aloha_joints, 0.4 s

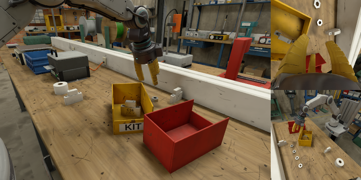R joints -1 45 66 47 87, 674 12 1038, 38 1 -93, 92 7 38, 57. Torso joints 512. Camera 220 -390 1260, 61 67 -42, 74 -67 1
[-0.019, 0.783, 1.143, 0.828, 1.514, 0.57, 0.512]

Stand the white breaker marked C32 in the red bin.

[0.003, 0.887, 1.069, 0.622, 1.743, 0.57, 0.512]
